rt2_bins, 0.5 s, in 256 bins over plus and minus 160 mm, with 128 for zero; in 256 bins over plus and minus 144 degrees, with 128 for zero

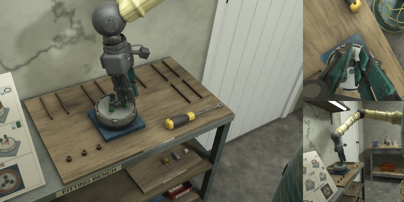R 700 -50 130, -19 -12 -97, -56 83 0, 16. Base. Camera 105 406 747, 56 -52 -65, -64 -77 6

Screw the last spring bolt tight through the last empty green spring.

0 136 125 128 128 128 184 219 128 128 128
